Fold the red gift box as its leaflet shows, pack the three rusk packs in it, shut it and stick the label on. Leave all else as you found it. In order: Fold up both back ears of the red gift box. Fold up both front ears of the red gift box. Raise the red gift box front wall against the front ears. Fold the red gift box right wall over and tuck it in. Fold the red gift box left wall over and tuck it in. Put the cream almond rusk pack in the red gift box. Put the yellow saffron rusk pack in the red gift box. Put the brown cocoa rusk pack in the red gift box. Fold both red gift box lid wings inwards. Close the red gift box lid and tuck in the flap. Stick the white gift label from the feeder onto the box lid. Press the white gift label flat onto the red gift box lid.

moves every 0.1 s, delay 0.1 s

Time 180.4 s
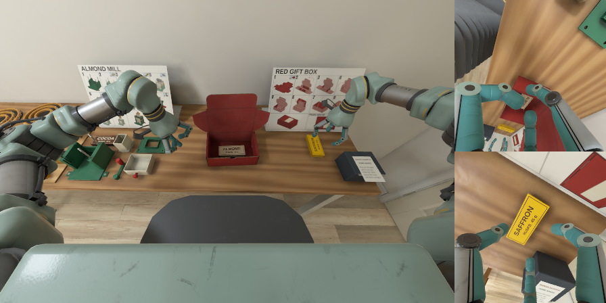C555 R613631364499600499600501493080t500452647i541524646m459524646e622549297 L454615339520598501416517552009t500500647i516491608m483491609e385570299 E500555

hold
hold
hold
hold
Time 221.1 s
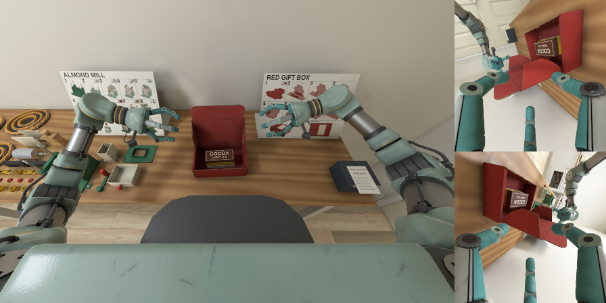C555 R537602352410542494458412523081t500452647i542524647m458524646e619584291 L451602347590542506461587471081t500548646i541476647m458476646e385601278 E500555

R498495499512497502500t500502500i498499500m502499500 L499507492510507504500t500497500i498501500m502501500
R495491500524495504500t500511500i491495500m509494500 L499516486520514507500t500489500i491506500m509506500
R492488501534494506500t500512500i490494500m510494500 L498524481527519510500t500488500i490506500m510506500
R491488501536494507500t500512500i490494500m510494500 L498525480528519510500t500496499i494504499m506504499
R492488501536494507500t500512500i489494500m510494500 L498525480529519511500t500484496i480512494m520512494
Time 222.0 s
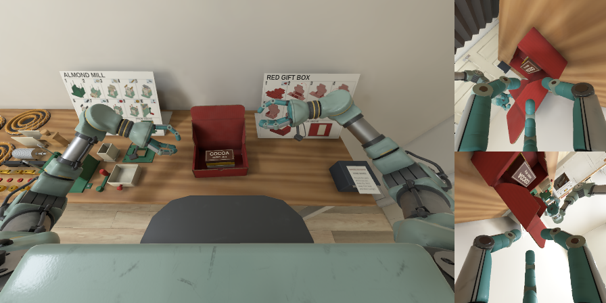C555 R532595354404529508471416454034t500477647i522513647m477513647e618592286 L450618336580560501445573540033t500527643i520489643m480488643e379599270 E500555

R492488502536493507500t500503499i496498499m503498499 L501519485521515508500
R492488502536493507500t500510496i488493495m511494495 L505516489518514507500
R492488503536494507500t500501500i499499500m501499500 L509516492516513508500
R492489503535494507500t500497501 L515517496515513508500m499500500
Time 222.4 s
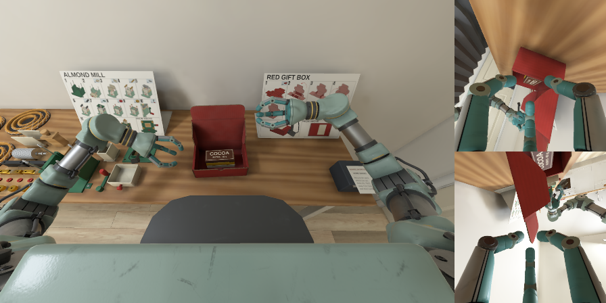C555 R529591356402516510482442421018t500484645i514508645m485509644e614598287 L450625331574567503449554566055t500536646i531482647m470482646e377599267 E500555

R492489502536494507500t500495502 L519517498515513508500
R492489502536494506500 L519518500512512507500
R491489502535494506500 L516519499510510506500
R484492500527496504500 L510518499
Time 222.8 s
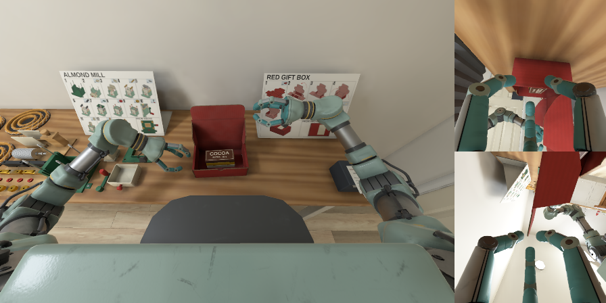C555 R526587357400504507492480402026t500479647i518510647m482510646e608602288 L456632331568573504456538581056t500536646i531482647m469482646e380601270 E500555

R476496498518498503500 L504516499
R469499496512500501500 L500515499
R469500496511500501500 L500513499500500500500
R479501496517500501500 L500509499
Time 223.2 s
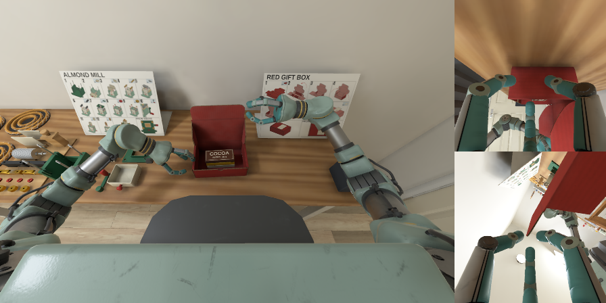C555 R518586356400500505495502400026t500479647i518510647m482510646e602605291 L458638331567574504458534584056t500536646i531482647m469482646e381603269 E500555

R490503497524500501500
R499504497530500501500
R501503497531500501500 Lm505503500
R501503495532500502500 Lm506504500
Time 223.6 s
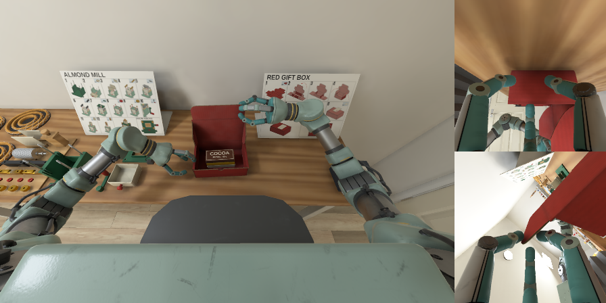C555 R514587356400497504495531405026t500479647i518510647m482510646e600608290 L458639331568574504458534584059t500536646i531482647m465480646e382603269 E500555

R501503494532500502500 Lm506504500
R501504491532500502500 Lm507505500
R501504489532500502500
R501505488532500502500 Lm508505500
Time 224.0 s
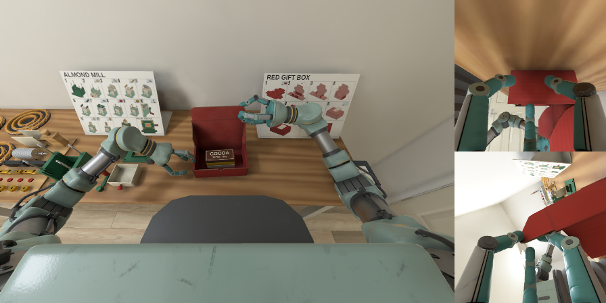C555 R514589354400493502494564424027t500478647i517511647m482510646e598611288 L458639331568573504458534584058t500536646i531482647m466480646e382603269 E500555

R501506489532500502500 Lm509506500
R501508490532500501500t500502499i503499500e492509495
R500509491532500501500t500504498e492508496 Lm509506500
R500510492532500501500t500505498i506498501 Lm510506499e504504501
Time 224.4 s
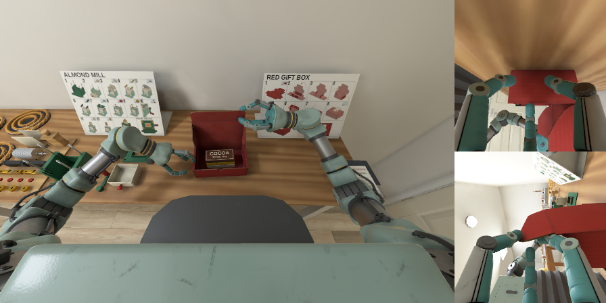C555 R514591350400491499492588453026t500475648i513512645m482510646e596614286 L458639331568573504458534584058t500536646i531482647m466481647e382603269 E500555

R500511493532500502500t500506498i508498502 Lm510506499
R500513494532499502500i510499502 Lm510506499
R500512496528499502500t500507498i512500503 Lm510506499
R499506499507499500500t500507497i513502503
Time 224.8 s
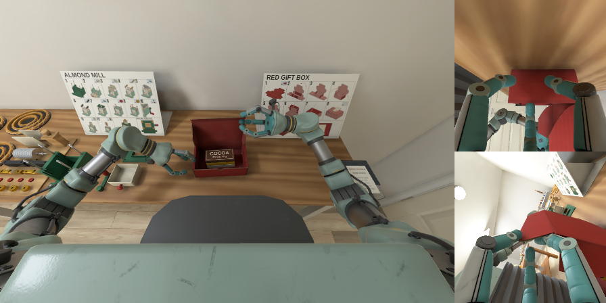C555 R515594348401490496490599489024t500476647i513507644m482510646e595616285 L458639332568573504458534584057t500536646i531482647m467481647e382604269 E500555

R499498503483500499500t500507497 Lm511507498
R499492505465500498500i513505504
R499490506458500498500t500507498i513507504
R499489506456499498500i512508504 Lm512507498
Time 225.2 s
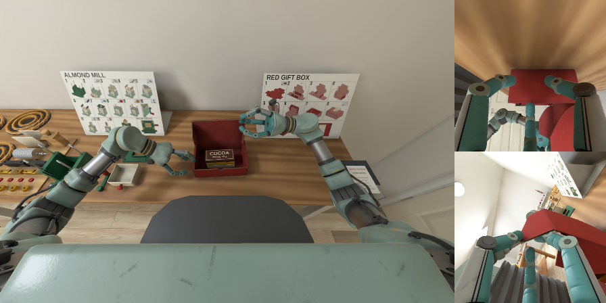C555 R514594348401490497491597478024t500478647i516506645m482510646e596615285 L458639332568573504458534584057t500536646i531482647m467481647e382604269 E500555

R501489506457499498500i511508503
R507490505461500499500
R515492504466500499500i506506501
R525493503473500499500t500501499i503504501 L500504498m512508498
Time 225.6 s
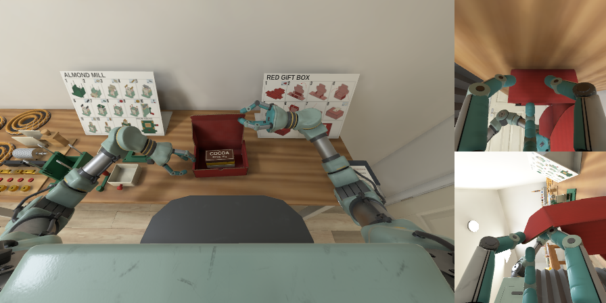C555 R516590350400493502494572431028t500483645i525512648m482510646e600612286 L458639332568573504459534584057t500536646i531482647m468481647e382604269 E500555

R529494502479500499500t500498501i497501500e516490497
R523496500487500500500t500496501i492497498 Lm513508498
R511498499494500500500t500496501i492496498
Rt500497501 Lm513508497
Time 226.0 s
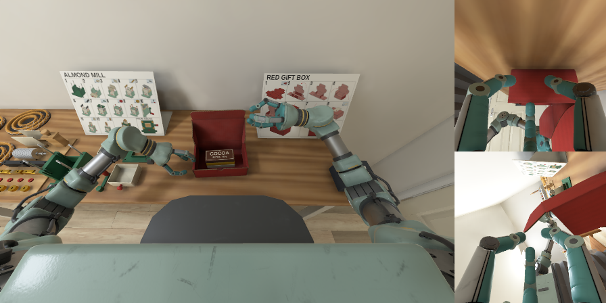C555 R524589351400494503494553416028t500481646i522513648m482510646e604609284 L458638331568573504459534584056t500536646i531482647m468482647e382604269 E500555

hold
hold
hold
hold
R503493501488505493500t500491500i507504500m493504500
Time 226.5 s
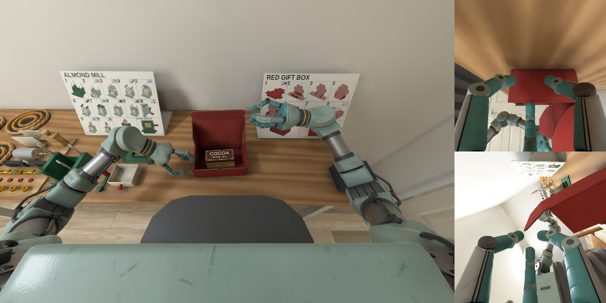C555 R524589351400494503494553415027t500479647i519511647m482510646e604609285 L458638331568573504459534584056t500536646i531482647m468482646e382604269 E500555

R506487503476511486500t500483500i514508500m485509500 Lm512507497
R509482504466515480500t500477500i520512500m479512500
R509482504464516479500t500475500i523513500m477514500
R509482504464516479500t500481500i518510500m482510500
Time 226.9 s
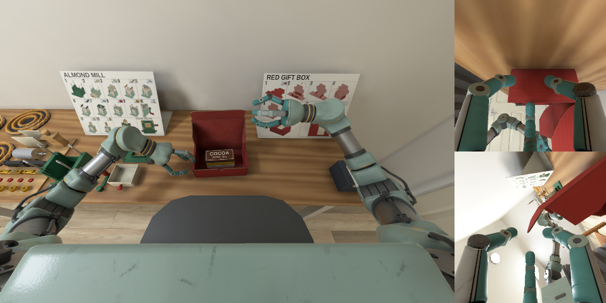C555 R526585353402514514490529405065t500459647i534520647m465520647e615598285 L458638331568573504459534585056t500536646i531482647m469482646e382604269 E500555

R509482505464517479500e517449522
R508482505463517479500
R507482506463517479500 Lm512506498
R507482506463516479500
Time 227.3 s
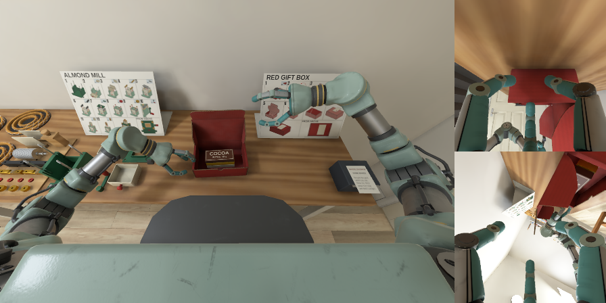C555 R529581355413545520474491404096t500444647i548528647m452528647e619580294 L458638331568573504459534584056t500536646i531482647m469482646e382604269 E500555

R506482507464515478500
R500483507466512476500
R490484507469507473500
R472487506480495471500
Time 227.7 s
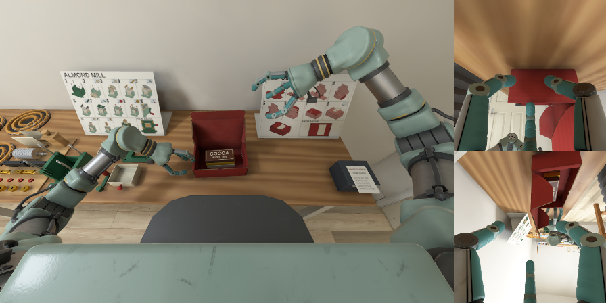C555 R532576357429570510454465418096t500444647i548528647m451528647e615566303 L458638331568573504458534584056t500536646i531482647m469482646e382604269 E500555

R454491505491482471500
R441497502502470474500
R436501500508465477500
R436503499511462479500 Lm512507498
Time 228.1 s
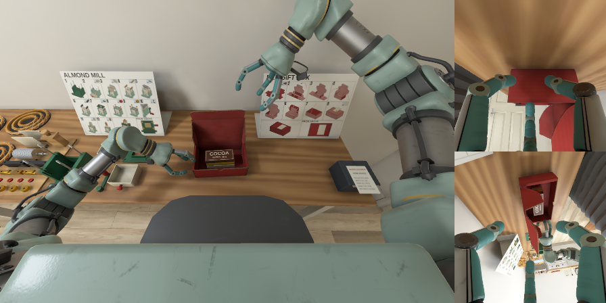C555 R517574358462592488458471414096t500444647i548528647m451528647e586541322 L458639331568573504459534584056t500536646i531482647m469482646e382604268 E500555

R436503499511461481500 Lm513507498
R436503499511461481500
R440503499510464482500
R458501499508475488500
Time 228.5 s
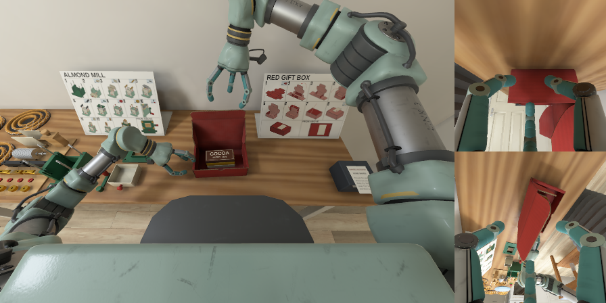C555 R498576358487598488492487401096t500444647i548528647m451528647e562531325 L458639331568573504459534584056t500536646i531482647m468481647e382604268 E500555

R480500498504487494500
hold
Lm515508497
hold
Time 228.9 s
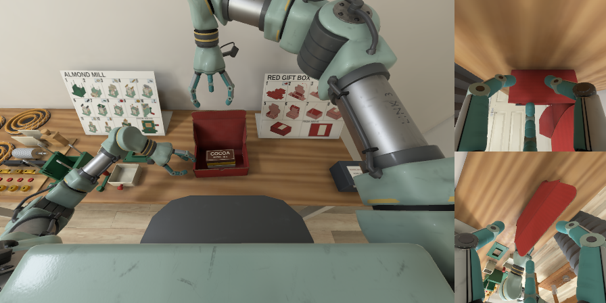C555 R488576358501600493514493401096t500444647i548528647m451528647e547526324 L459639331568573504458534584057t500536646i531482647m468481647e383604269 E500555

hold
Lm514508497
hold
R501500500 Lm514508497
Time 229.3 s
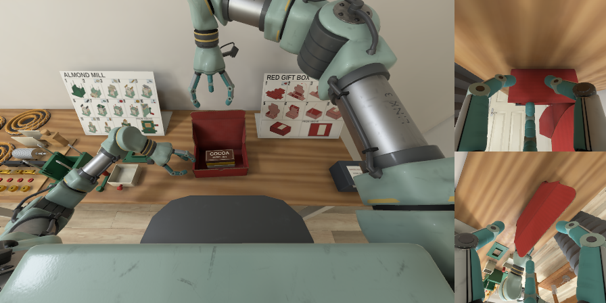C555 R488576358501600493514493401096t500444647i548528647m451528647e546526324 L458638331568573504459534585056t500536646i531482647m468482647e382604269 E500555

R501500500
hold
hold
hold
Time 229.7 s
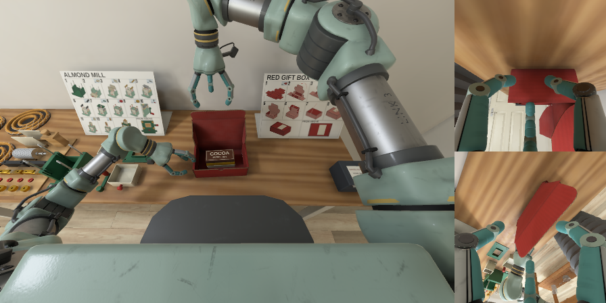C555 R488577359501600493514493401096t500444647i548528647m451528647e546526324 L458638331568573504459534585056t500536646i531482647m468482647e382604269 E500555

R501508501
R501515503 L500505499
R502519502
R501514497 Lm514508496
R502510490 Lm514508496
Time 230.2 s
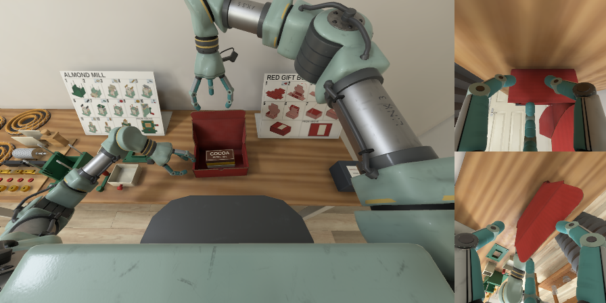C555 R488582359501600493514493401096t500444647i548528647m451528647e546529325 L458638331568573504459534585056t500536646i531482647m469481647e382604269 E500555

R502509484
R502510481m500499500
R502511481
R502512481m501498501
